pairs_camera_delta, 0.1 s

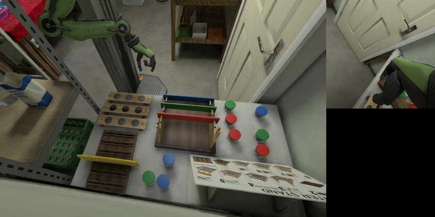R -88 -210 842, -6 81 58, 100 3 6, 28, tips 15 17 125, 15 76 125, 6 43 74, -10 40 66. Base. Camera 741, -6 -52 -85

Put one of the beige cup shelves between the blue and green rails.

position x=+0 y=+1 z=+0 rotation rx=-0.1 ry=+0.0 rz=+0.0 thumb thumb_x=+1 thumb_y=+0 thumb_z=+0 index index_x=+1 index_y=+0 index_z=+0 middle middle_x=+0 middle_y=+0 middle_z=-1 ring ring_x=+0 ring_y=+0 ring_z=+1 | base forward=+0 left=+0 turn_left=-6.3
